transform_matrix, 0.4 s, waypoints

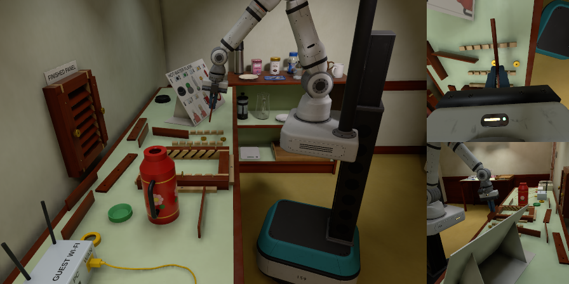R 488 156 956, 16 5 -99, -94 -31 -16, 6. Base. Camera -11 1323 1401, 35 -82 -44, -92 -38 -3
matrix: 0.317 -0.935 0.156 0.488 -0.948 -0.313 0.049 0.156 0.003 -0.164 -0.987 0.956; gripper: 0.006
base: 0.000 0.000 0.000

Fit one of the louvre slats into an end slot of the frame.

matrix: 0.322 -0.852 0.413 0.478 -0.947 -0.287 0.148 0.309 -0.008 -0.439 -0.899 0.974; gripper: 0.000
